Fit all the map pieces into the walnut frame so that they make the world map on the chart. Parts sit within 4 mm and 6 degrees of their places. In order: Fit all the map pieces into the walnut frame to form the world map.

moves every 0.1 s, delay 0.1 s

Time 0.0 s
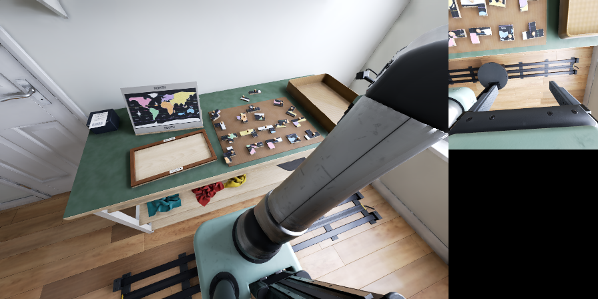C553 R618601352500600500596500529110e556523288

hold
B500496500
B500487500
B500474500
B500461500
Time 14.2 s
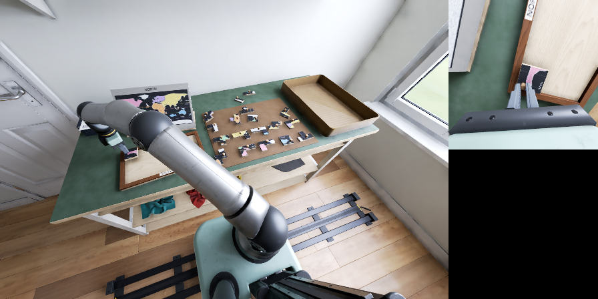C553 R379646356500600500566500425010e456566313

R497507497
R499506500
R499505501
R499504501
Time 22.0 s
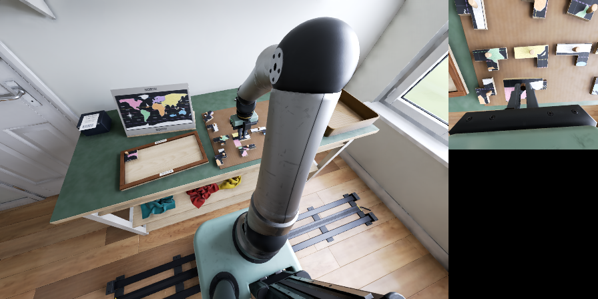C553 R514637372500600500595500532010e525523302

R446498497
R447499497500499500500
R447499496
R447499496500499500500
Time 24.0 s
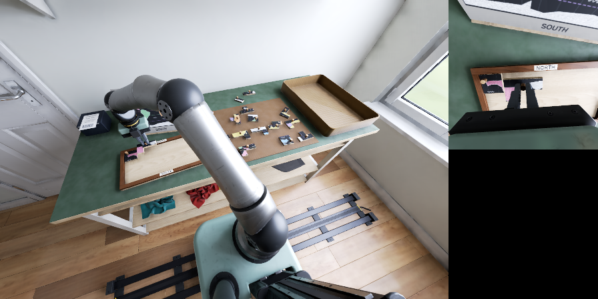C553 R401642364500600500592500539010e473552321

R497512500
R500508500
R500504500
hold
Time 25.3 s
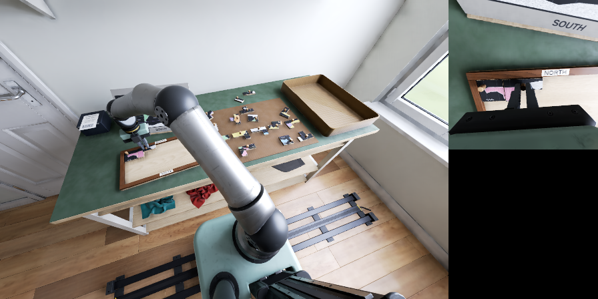C553 R400649364500600500592500540010e471556322

hold
R500500500
hold
R500500500500500500510
R500500500500500500509
hold
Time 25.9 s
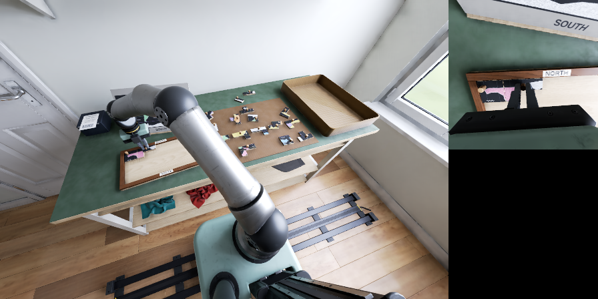C553 R400650364500600500592500540020e471556322

hold
R500498500
R500488500
R502479500500499500509
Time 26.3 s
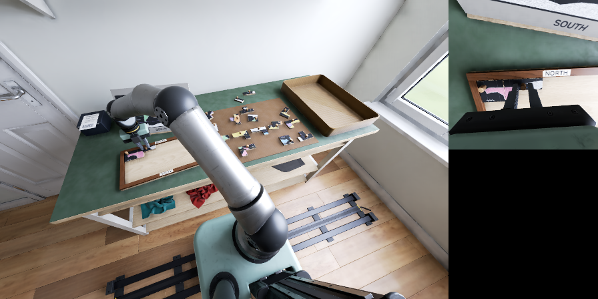C553 R400647364500600500592500540019e472555321

R513480504500496500500
R525486509500492500500
R538492514500490500500
R547495517500490500500
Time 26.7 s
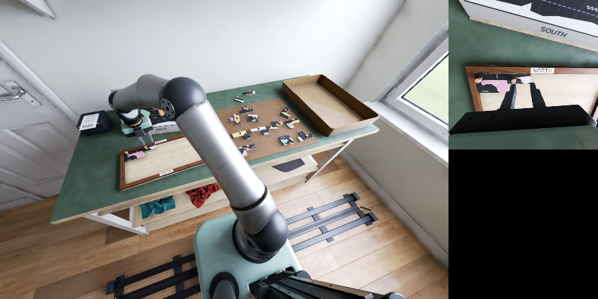C553 R407641367500600500588500548028e477550321

R550496519500490500500
R550497520500490500500
R550498521500490500500
R550498521500490500500
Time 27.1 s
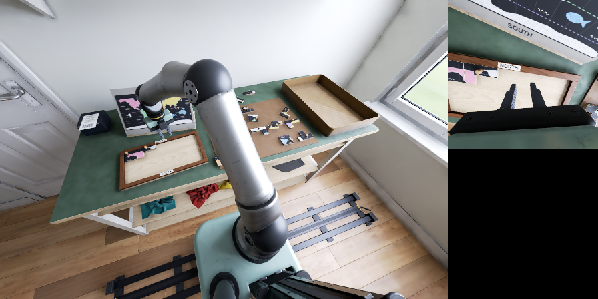C553 R430640376500600500579500561028e491542323

R548498521500490500500
R548498522500490499500
R548499524500490499500e527497508
R548499525500490500500
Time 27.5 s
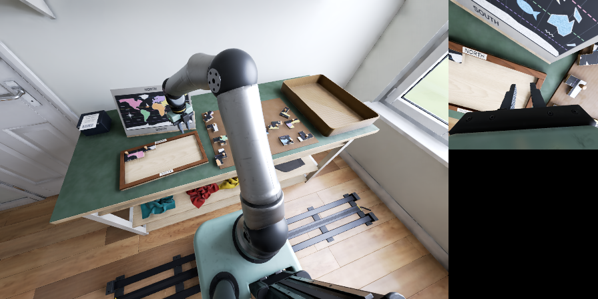C553 R454639387500600500567500574028e506538325

R548500525500490500500
R546499525500490500500
R546500526500490499500
R546501527500490499500
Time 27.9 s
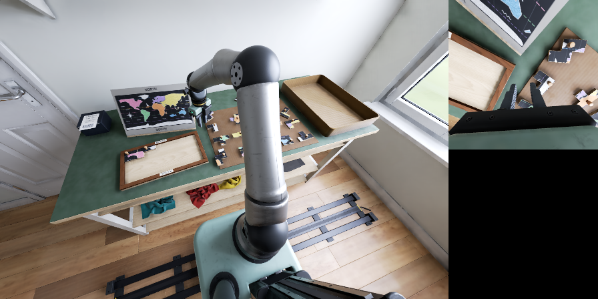C553 R476639398500600500554500584028e517539329

R545501527500490500500
R546501528500490500500
R545501529500490500500
R544502529500490500500
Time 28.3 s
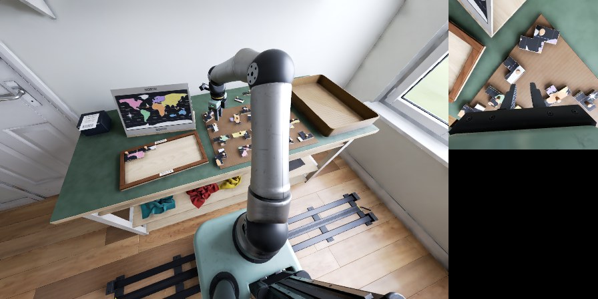C553 R496639411500600500540500591028e527543334

R544502531500490500500
R544502531500490499500
R543503532501490499500
R543503532501490500500
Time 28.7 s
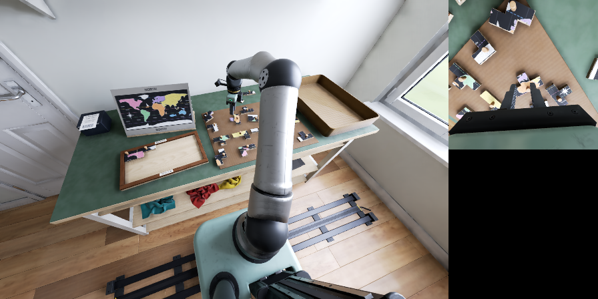C553 R513640423500600500527500596028e533549340

R543504533500490500500
R540504532500490500500
R530503525501491500500
R520503516501493500500
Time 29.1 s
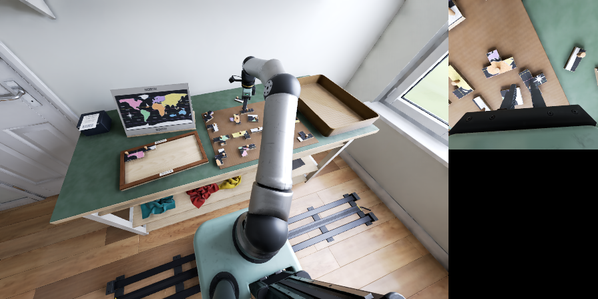C553 R533642438500600500510500599028e541564349

R509506508
R502509503
R500507501
R500504500
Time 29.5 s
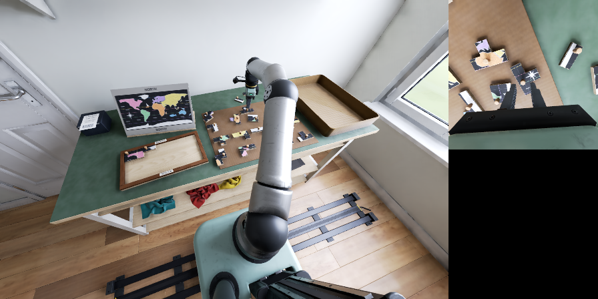C553 R535645440500600500507500600028e542568351

hold
hold
R500507500
R500514499
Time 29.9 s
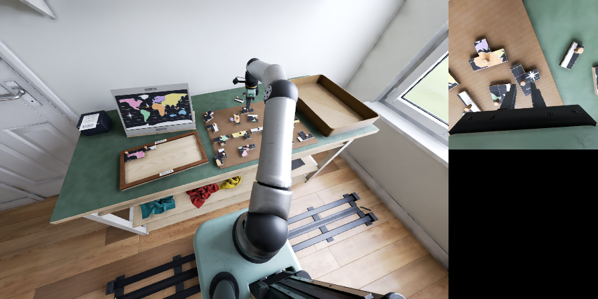C553 R535646440500600500507500600028e542568352

R500514499
R500510499
R499506500
hold
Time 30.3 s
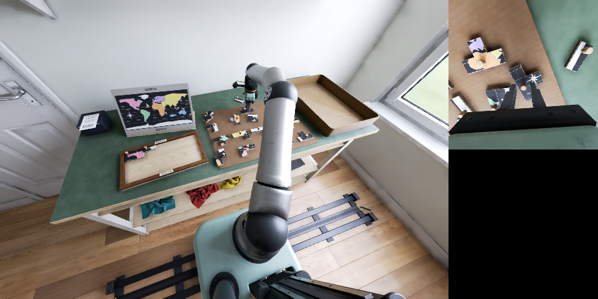C553 R535651440500600500507500600028e543569352

R500500500
R500499500500499500472
hold
R500500500
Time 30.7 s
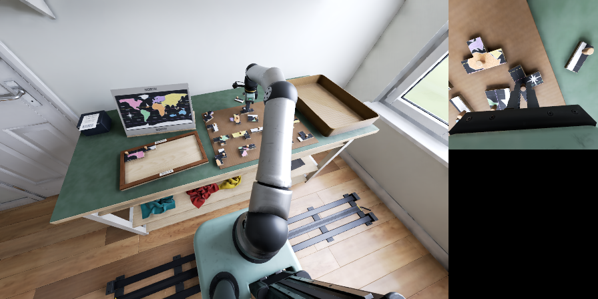C553 R535651440500600500507500600010e543569352

hold
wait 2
R500488500
R498476499500501500500
R489474493500506500500
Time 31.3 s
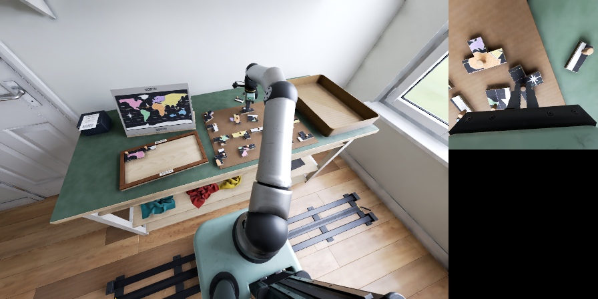C553 R535649439500600500507500600010e543569352

R479479485500510500500e494477487
R468486476500512500500e491471483
R460491471499512500500e486471482
R456495469499512500500
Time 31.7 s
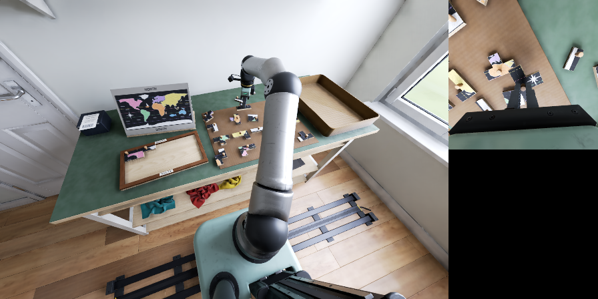C553 R524639432500600501522500597010e538555344

R456497469500512500500
R456497468500512500500
R456498469499512500500
R456498469499512500500
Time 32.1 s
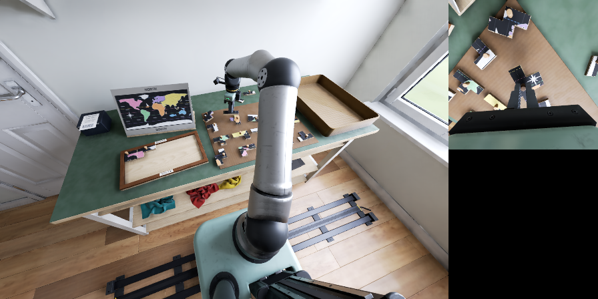C553 R504638417500600500540500592010e529545336

R456498469500512500500
R456498469500512500500
R456499469500512501500
R456499469500512501500
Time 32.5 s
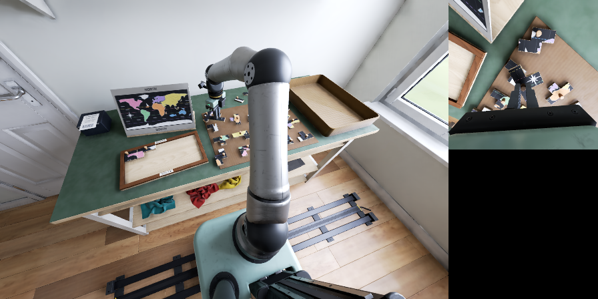C553 R484637404500600500557500582010e519539329

R456499469500512500500
R456499469499512500500
R456500469499512500500
R456500469500512500500
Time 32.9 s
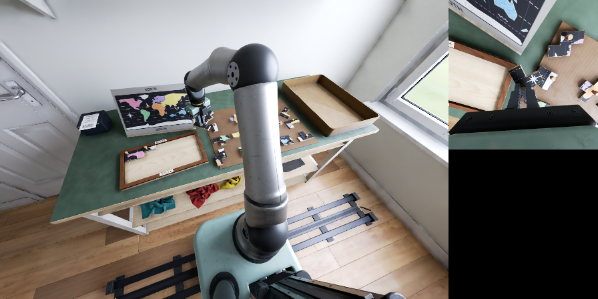C553 R464637390500600500571500570010e509536323

R456500468500512500500
R457500469500512501500
R456501469500512501500
R456501469500512500500e480503493
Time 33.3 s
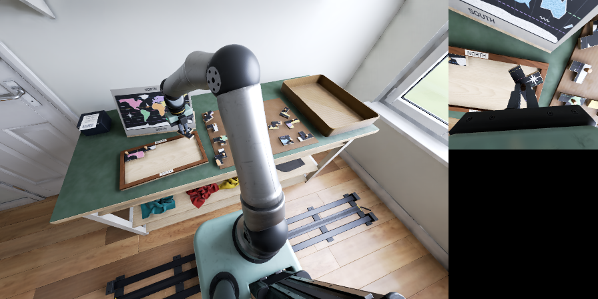C553 R445637376500600500583500555010e499535318

R456501469500512500500
R456501469500512500500
R456502469500512500500
R456502469500512501500
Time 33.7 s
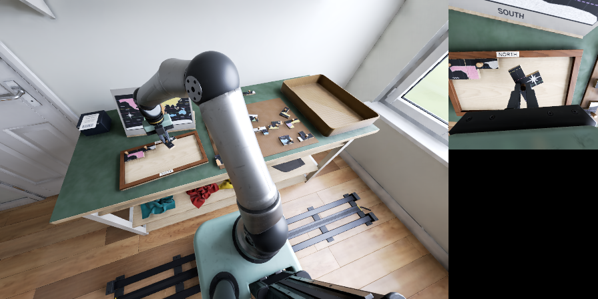C553 R424637362500600500592499539010e489538315

R457502469500512501500
R456502469500512500500
R456503469500512500500
R456504469500512501500
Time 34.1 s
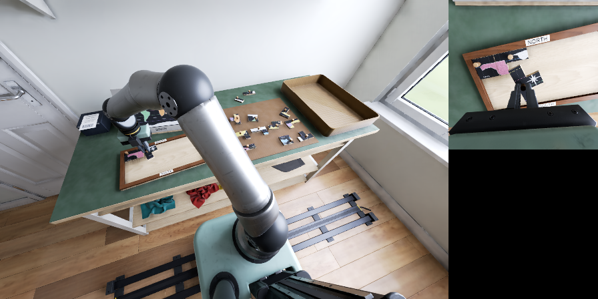C553 R405638348500600500598500520010e476542310

R458505470500512501500
R467509477500511500500
R479513485500508500500
R490514493500504501500
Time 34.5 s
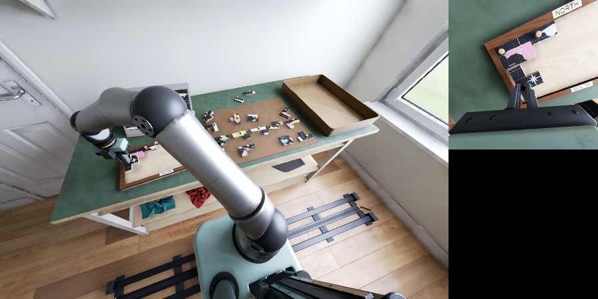C553 R389642336500600500600500503010e466549306

R497512498
R501508500
R501504501500500500500
R500502501
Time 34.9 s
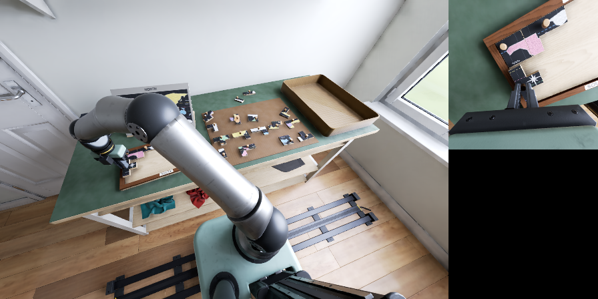C553 R387646335500600500600500501010e465550306

hold
hold
hold
R500501499
R501503499
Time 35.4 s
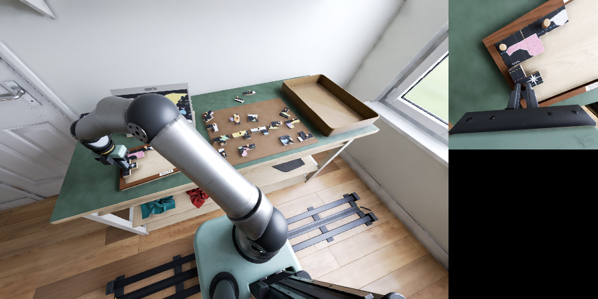C553 R387647335500600500600500501010e464550306

R501505499
R500506500
R499506500
R498504501
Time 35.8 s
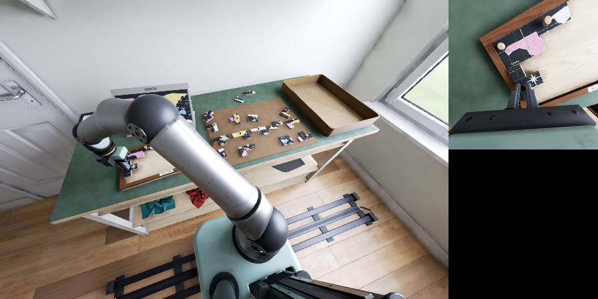C553 R387649335500600500600500501010e464551307

R499502501
hold
hold
R500500500500500500510
R500500500500500500509
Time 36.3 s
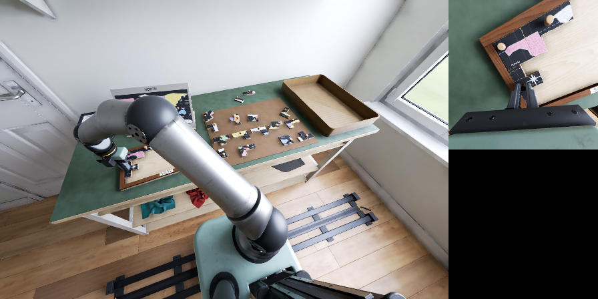C553 R387650335500600500600500501010e463552307

hold
hold
R500498500
R500488500
R502479500500499500509
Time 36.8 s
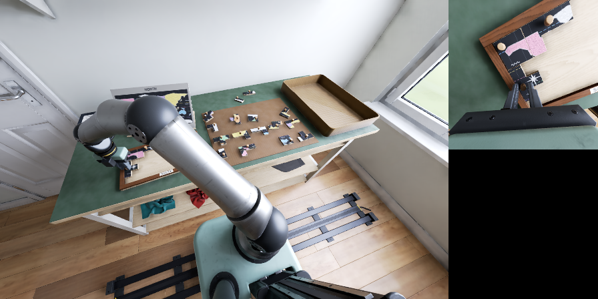C553 R387649335500600500600500501019e464551306

R513480503500492500500
R526486506500485500500
R539491509500483500500
R548494511499482499500
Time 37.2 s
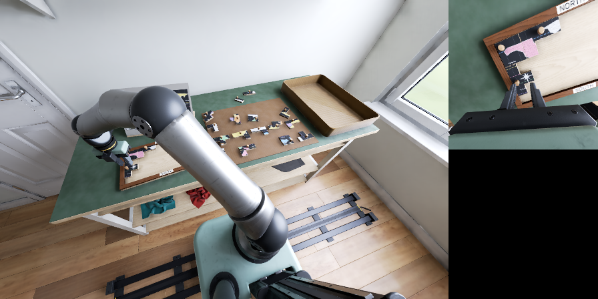C553 R395641337499600501599501516028e474543307

R552496512499482499500
R553497512500482500500
R553497511500482500500
R553498512500482499500e536483501
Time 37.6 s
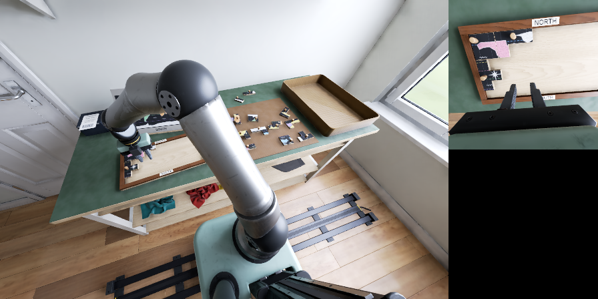C553 R418639342499600500590500543028e490533307

R553498512500482499500e534485499
R553498513500482500500
R553499511500482500500
R553500512500482499500
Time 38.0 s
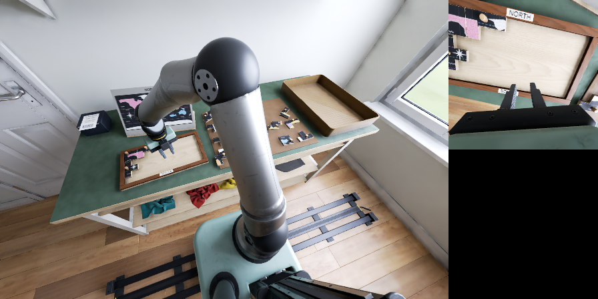C553 R442639348499600500575500566028e505527305

R552500512500482499500
R552500512500482499500
R553500512500482499500
R553500512500482500500
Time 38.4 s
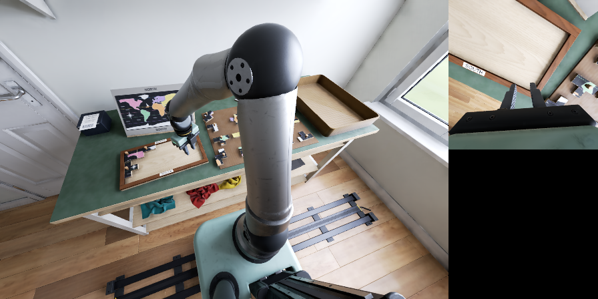C553 R466639353500600500553500585028e515523301

R553501512500482500500
R553502512500482499500
R553502513500482499500
R553502512500482499500
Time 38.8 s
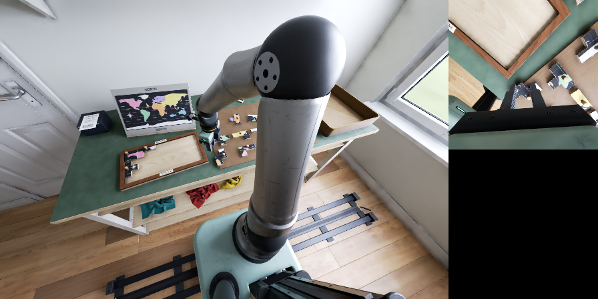C553 R490639358500600500528500596028e523521298

R553502512500481500500
R552503512500481500500
R553504512500482499500
R550503512500483499500
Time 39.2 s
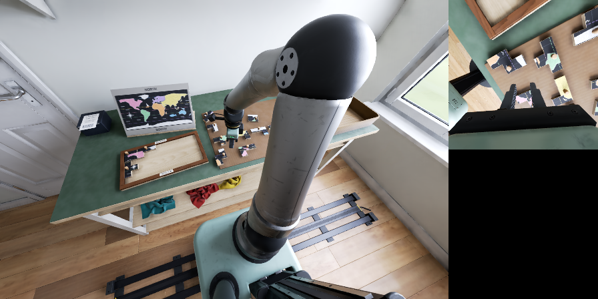C553 R513641363499600500499500600028e530522298

R539503509500484500500
R525503506500487500500
R512506503500493499500
R503509500
